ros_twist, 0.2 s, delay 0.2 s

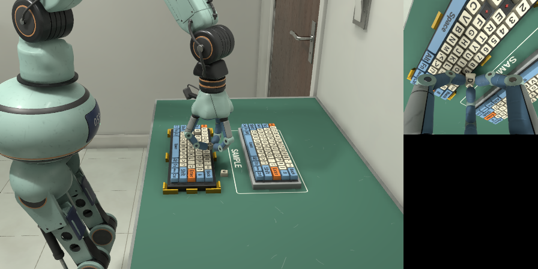R 435 -285 60, 1 0 -100, 99 15 1, 17, tips 0 -19 133, 14 9 133, -13 7 131. Base. Camera 380 -1203 540, 3 90 -43, 100 -3 0

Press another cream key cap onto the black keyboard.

twist: {linear: {x: -0.089, y: 0.165, z: -0.032}, angular: {x: 0.00, y: -0.04, z: -1.05}}
gripper: {position: 0.015}
thumb: {thumb_x: 0.000, thumb_y: 0.000, thumb_z: 0.000}
index: {index_x: 0.000, index_y: 0.000, index_z: 0.000}
middle: {middle_x: 0.000, middle_y: 0.000, middle_z: 0.000}
cmd_vel: {linear: {x: 0.000, y: 0.000}, angular: {z: 0.00}}
